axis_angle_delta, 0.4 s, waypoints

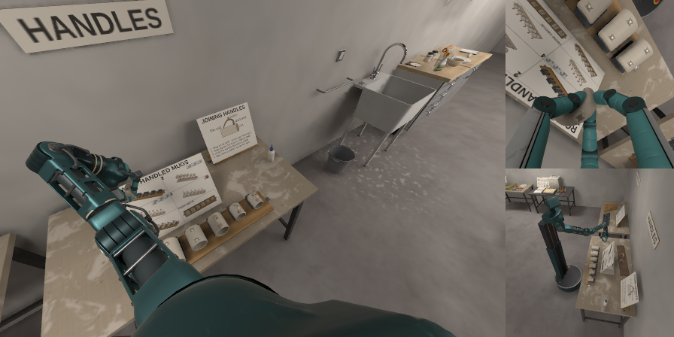R 599 223 336, -1 2 -100, -50 87 2, 8, tips 0 -13 152, 12 7 152, -10 6 152. Base. Head -24 48. Camera 99 -32 867, 61 -27 -74, -41 -91 0

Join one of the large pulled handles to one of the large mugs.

position: 0.2 0.0 -0.1; rotation: -0.31 0.95 -0.03 0.1; gripper: 0.0; thumb: 0.1 0.3 -0.2; index: -1.4 -0.7 -0.8; middle: 1.0 -0.1 -0.5
base: -5.3 0.1 -1.3
